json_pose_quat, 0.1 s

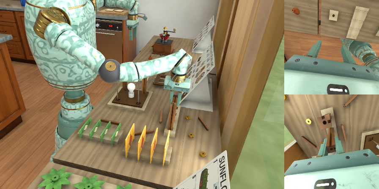R 587 -239 933, -1 1 -100, -99 16 1, 21. L 305 400 1041, 2 1 -100, -24 -97 -1, 64. Base. Camera 502 -1088 1468, -7 86 -51, 99 10 3
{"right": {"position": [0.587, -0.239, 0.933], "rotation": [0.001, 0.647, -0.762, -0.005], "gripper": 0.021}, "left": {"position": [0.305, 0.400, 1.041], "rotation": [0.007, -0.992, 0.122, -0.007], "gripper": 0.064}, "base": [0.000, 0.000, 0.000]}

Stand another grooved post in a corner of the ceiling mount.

{"right": {"position": [0.586, -0.239, 0.965], "rotation": [0.001, 0.637, -0.770, -0.005], "gripper": 0.000}, "left": {"position": [0.305, 0.401, 1.041]}}
